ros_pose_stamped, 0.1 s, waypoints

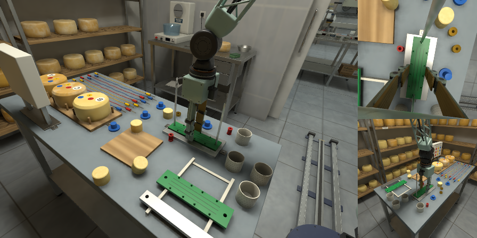R 790 187 42, 1 0 -100, 0 -100 0, 57. Base. Camera 529 717 496, 45 -70 -56, -82 -57 6
pose: {position: {x: 0.7904, y: 0.1871, z: 0.0425}, orientation: {x: -1.000, y: 0.000, z: -0.003, w: 0.002}}
gripper: {position: 0.0570}
base: {forward: 0.0000, left: 0.0000, turn_left: 0.000}

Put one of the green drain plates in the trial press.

pose: {position: {x: 0.7905, y: 0.1872, z: 0.0419}, orientation: {x: -1.000, y: 0.000, z: -0.004, w: 0.003}}
gripper: {position: 0.0684}
base: {forward: 0.0000, left: -0.0002, turn_left: 0.000}
